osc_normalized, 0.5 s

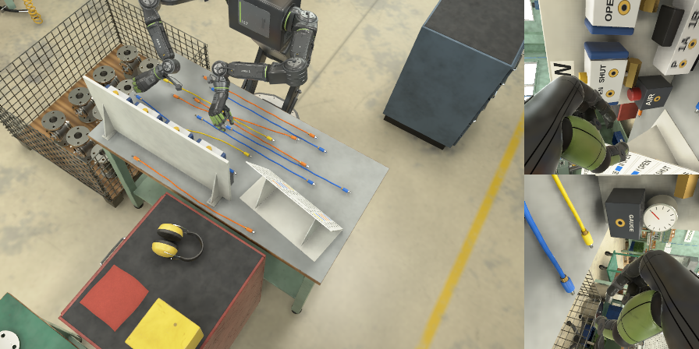R 517 -372 881, -7 -74 -66, 100 -9 0, 17, tips 15 24 125, 16 69 125, 6 43 74, -10 40 67, -22 39 60. L 566 175 1052, 12 68 -72, -99 16 -1, 17, tips 15 -24 124, 15 -69 125, 6 -44 75, -10 -40 66, -22 -39 59. Base. Camera 1391 815 2550, -42 -23 -88, -54 84 3

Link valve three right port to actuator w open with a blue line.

[0.072, 0.003, -0.108, 0.000, 0.000, 0.000, 0.64, 0.000, 0.000, 0.000, 0.000, 0.000, 0.000, 0.000, 0.000, 0.000, 0.000, 0.000, 0.000, -0.001, 0.000, -0.007, 0.170, 0.163, -0.701, 0.098, 0.000, -0.020, 0.63, 0.000, 0.000, 0.000, 0.000, 0.000, 0.000, 0.000, 0.000, 0.000, 0.000, 0.000, 0.000, 0.000, 0.000, 0.000, 0.000, 0.000, 0.000]
